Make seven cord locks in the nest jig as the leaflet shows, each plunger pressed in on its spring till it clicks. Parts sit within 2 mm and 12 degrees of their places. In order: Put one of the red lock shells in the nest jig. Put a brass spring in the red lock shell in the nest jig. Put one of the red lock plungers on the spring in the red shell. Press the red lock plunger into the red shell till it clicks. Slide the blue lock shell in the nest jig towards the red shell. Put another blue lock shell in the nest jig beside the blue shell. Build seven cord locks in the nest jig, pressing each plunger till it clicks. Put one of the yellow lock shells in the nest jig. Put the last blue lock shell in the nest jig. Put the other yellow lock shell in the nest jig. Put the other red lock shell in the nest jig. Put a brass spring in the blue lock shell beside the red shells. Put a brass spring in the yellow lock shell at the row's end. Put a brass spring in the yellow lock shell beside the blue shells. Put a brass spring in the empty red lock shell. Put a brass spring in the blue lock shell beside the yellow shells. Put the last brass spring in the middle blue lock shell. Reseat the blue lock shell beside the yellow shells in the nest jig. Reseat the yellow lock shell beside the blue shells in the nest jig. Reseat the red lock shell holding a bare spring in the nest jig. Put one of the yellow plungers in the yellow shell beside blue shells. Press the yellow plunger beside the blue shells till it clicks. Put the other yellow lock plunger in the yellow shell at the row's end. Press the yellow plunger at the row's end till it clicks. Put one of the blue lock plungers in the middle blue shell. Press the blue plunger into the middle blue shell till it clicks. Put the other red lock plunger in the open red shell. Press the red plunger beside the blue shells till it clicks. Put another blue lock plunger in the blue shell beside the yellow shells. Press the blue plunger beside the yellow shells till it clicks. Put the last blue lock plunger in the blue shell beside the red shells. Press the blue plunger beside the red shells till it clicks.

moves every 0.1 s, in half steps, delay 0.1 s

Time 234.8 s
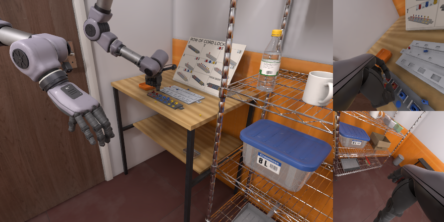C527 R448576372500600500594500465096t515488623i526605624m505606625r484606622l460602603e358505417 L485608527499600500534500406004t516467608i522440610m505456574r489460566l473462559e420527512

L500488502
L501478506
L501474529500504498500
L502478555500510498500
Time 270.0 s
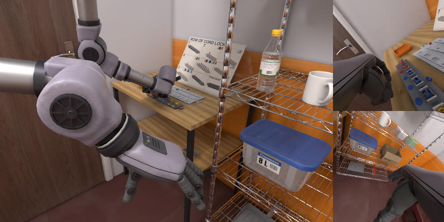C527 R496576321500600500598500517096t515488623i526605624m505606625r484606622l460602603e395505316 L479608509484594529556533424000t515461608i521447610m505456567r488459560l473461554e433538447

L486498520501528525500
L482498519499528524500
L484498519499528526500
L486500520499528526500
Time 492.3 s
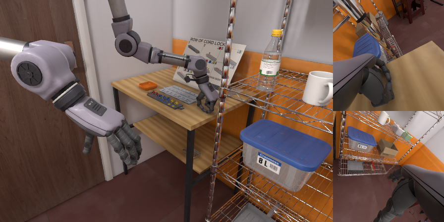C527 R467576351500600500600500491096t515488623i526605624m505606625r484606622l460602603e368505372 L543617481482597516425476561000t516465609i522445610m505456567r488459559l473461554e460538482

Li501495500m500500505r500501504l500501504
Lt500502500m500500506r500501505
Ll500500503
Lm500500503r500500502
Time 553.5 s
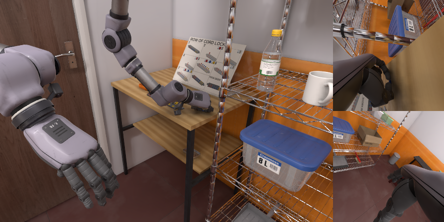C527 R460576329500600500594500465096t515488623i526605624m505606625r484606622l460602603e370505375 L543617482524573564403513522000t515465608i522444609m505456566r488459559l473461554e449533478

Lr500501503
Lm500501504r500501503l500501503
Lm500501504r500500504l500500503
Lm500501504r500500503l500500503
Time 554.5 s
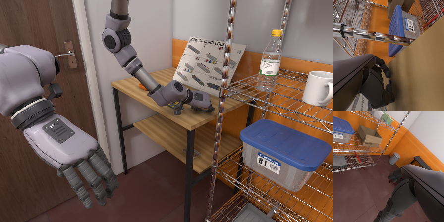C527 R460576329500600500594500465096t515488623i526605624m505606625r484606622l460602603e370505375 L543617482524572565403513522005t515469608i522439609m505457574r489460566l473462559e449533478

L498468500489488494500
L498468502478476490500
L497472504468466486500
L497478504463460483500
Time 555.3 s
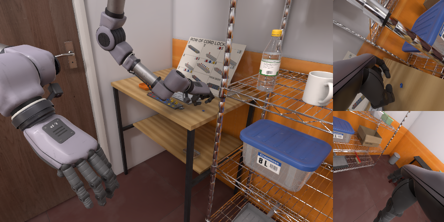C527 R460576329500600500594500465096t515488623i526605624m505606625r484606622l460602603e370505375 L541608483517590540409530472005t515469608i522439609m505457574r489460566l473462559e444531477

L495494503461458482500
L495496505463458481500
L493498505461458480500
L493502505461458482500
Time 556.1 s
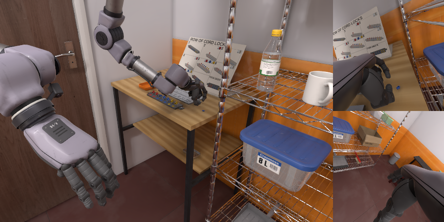C527 R460576329500600500594500465096t515488623i526605624m505606625r484606622l460602603e370505375 L539608483530595499451514414005t515469608i522439609m505457574r489460566l473462559e442530478

L493512505465462483500
L493516503468466486500
L494520501476472489500
L496520501481480490500
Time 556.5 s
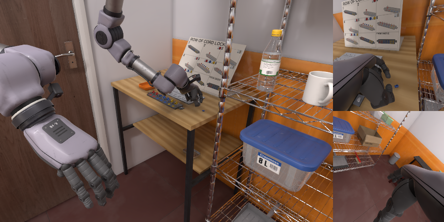C527 R460576329500600500594500465096t515488623i526605624m505606625r484606622l460602603e370505375 L538610483543589485477495403005t515469608i522439609m505457574r489460566l473462559e441529479

L498514500
L498508500496496499500
L500504500
L500502500500500500500
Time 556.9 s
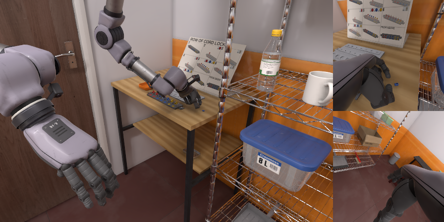C527 R460576329500600500594500465096t515488623i526605624m505606625r484606622l460602603e370505376 L538613483547587483484489402005t515469608i522439609m505457574r489460566l473462559e442530479

hold
hold
L511506496
L520514494500498500500
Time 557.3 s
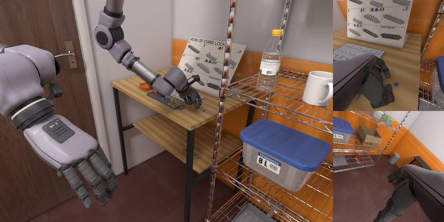C527 R460576329500600500594500465096t515488623i526605624m505606625r484606622l460602603e370505375 L538613483547587483483489402005t515469608i522439609m505457574r489460566l473462559e442530479

L518518493
L509518496
L502514498
L502510500
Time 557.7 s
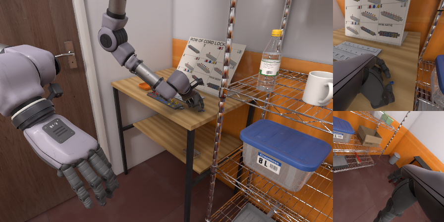C527 R460576329500600500594500465096t515488623i526605624m505606625r484606622l460602603e370505376 L541617482547587483484489402005t515469608i522439609m505457574r489460566l473462559e446532477

L502508500
hold
L500502500
hold
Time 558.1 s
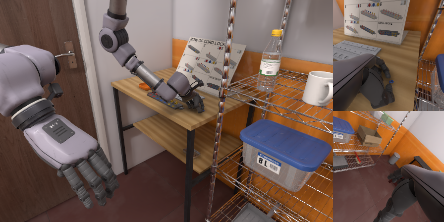C527 R460576329500600500594500465096t515488623i526605624m505606625r484606622l460602603e370505376 L541618482547587483484489402005t515469608i522439609m505457574r489460566l473462559e447532476

Lt501497500i500503500
Lt501495500i500504500
Li499505500
Lt500497500i500505500
Lt500498500i500505500
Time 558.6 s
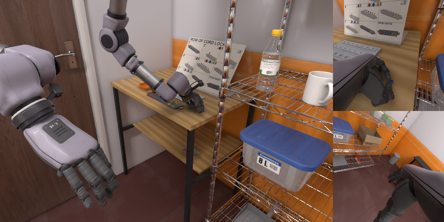C527 R460576329500600500594500465096t515488623i526605624m505606625r484606622l460602603e370505375 L541618482547587483484489402000t516464608i522443609m505457574r489460566l473462559e447532476

Lt500497500i500505500
Lt500497500i500504500
Lt500500499i500501499
Lt500498498i500503497m500500498r500500498l500500498
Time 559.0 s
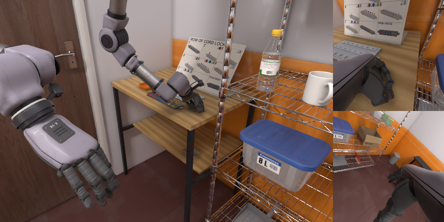C527 R460576329500600500594500465096t515488623i526605624m505606625r484606622l460602603e370505375 L541618482547587483484489402000t516463609i521447610m505457574r489460566l473462559e447532476

Lm500500497r500500497
Lt501496498i500504498m500500497l500500497
Lm500500497r500500497
Lm500500497r500500497l500500498
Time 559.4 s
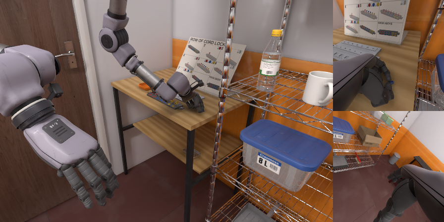C527 R460576329500600500594500465096t515488623i526605624m505606625r484606622l460602603e370505375 L541618482547587483484489402000t516464608i521447610m505457570r489460562l473462556e447532476

Lm500500497l500500498
hold
L500494500m500499498r500499499l500499498
L500480502
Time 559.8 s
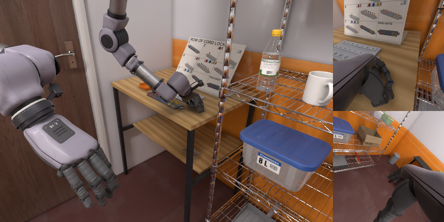C527 R460576329500600500594500465096t515488623i526605624m505606625r484606622l460602603e370505375 L541618482547587483484489402000t516464608i521447610m505457567r489460560l473462554e447532476

L495470505506504501500
L488470508512510502500
L481474513520518504500
L479478516524522504500
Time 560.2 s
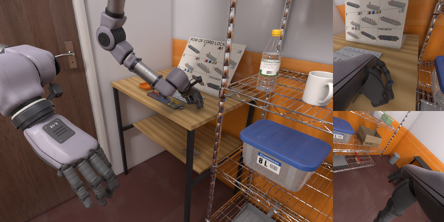C527 R460576329500600500594500465096t515488623i526605624m505606625r484606622l460602603e370505375 L540613483545588486480495402000t516464608i521447610m505456566r488459560l473461553e444531478

L476484518528524505500
L474488518528526505500
L474490518528526503500
L474490520528526503500
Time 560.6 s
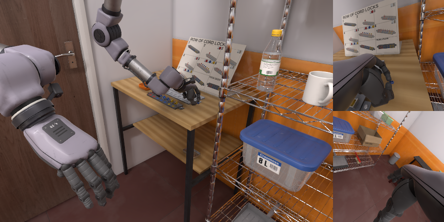C527 R460575329500600500594500465096t515488623i526605624m505606625r484606622l460602603e370505375 L534609487540592496462512408000t516464608i521447610m505456566r488459560l473461553e439528481

L474490520528526505500
L472492519528526505500
L472492517528526505500
L474494518528526505500
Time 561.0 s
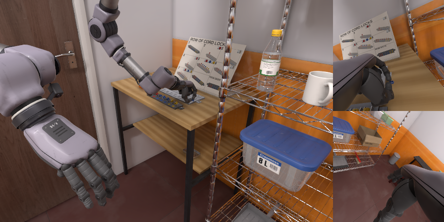C527 R460576329500600500594500465096t515488623i526605624m505606625r484606622l460602603e370505375 L529607492537593507446528421000t516464608i521447610m505456566r488459560l473461553e435524486

L474494520528526505500
L474494520528526505500
L472496519526524505500
L474496518526524505500
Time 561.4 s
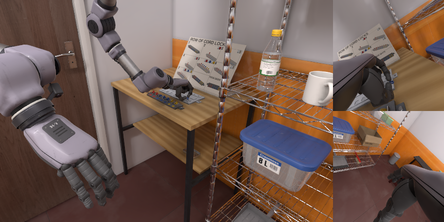C527 R460576329500600500594500465096t515488623i526605624m505606625r484606622l460602603e370505375 L523606496536591519431540439000t516464608i521447610m505456566r488459560l473461553e432520491

L474496518528526505500
L474496520528526505500
L472498519528526505500
L474498518526524505500
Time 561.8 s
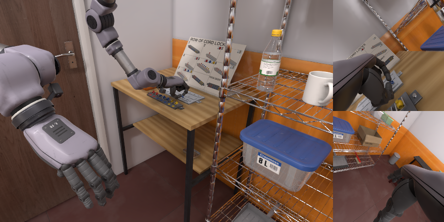C527 R460576329500600500594500465096t515488623i526605624m505606625r484606622l460602603e370505375 L518605500537588530421547461000t516464608i521447610m505456566r488459560l473461553e430516496

L472496519528526505500
L472496519528526505500
L472498519528526505500
L474500520526524505500
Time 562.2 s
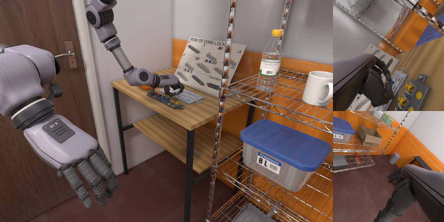C527 R460576329500600500594500465096t515488623i526605624m505606625r484606622l460602603e370505375 L512604505541582540414549487000t516464608i521447610m505456566r488459560l473461553e429512500

L474498520526526505500
L472498521528526505500
L472498519528524505500
L472500519528524505500
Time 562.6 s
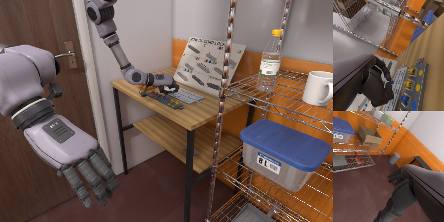C527 R460576329500600500594500465096t515488623i526605624m505606625r484606622l460602603e370505375 L507603509546575548412546512000t516464608i521447610m505456566r488459560l473461553e429508505

L474500520528526505500
L472500521528526505500
L472498521527526507500
L472498521528526505500
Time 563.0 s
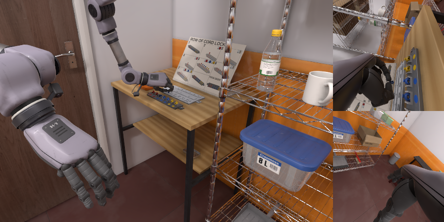C527 R460576329500600500594500465096t515488623i526605624m505606625r484606622l460602603e370505375 L501603513553566553415538537000t516464608i521447610m505456566r488459560l473461553e430505508

L474500521528524505500
L472502521528524505500
L472500519526524505500
L474500520523522506500
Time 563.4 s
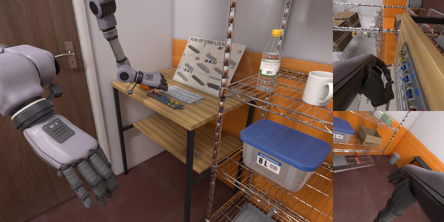C527 R460576329500600500594500465096t515488623i526605624m505606625r484606622l460602603e370505375 L496602518560558555423526558000t516464608i521447610m505456566r488459560l473461553e431502512

L481500517519520506500
L486500512516514503500
L491500506510508502500
L493500503
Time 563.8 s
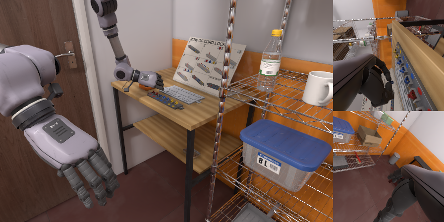C527 R460576329500600500594500465096t515488623i526605624m505606625r484606622l460602603e370505375 L492602521566552555430515570000t516464608i521447610m505456566r488459560l473461553e432500514

L497500504502502500500
L500500502
hold
hold
L500510500
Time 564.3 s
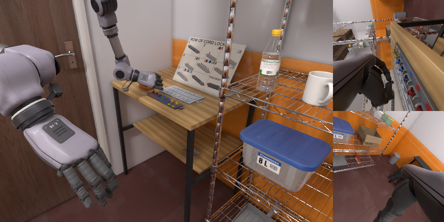C527 R460576329500600500594500465096t515488623i526605624m505606625r484606622l460602603e370505375 L491602521566551554431514571000t516464608i521447610m505456566r488459560l473461553e432500514

L500518500
L500524498
L500522498
L500520500
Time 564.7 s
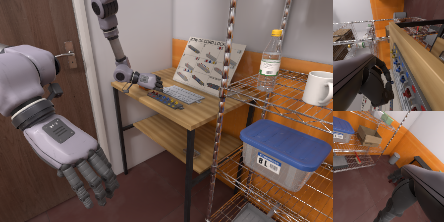C527 R460576329500600500594500465096t515488623i526605624m505606625r484606622l460602603e370505376 L492605521567551554431514571000t516464608i521447610m505456566r488459560l473461553e433503512

L500516502
L500510500
L500506500
L500504500
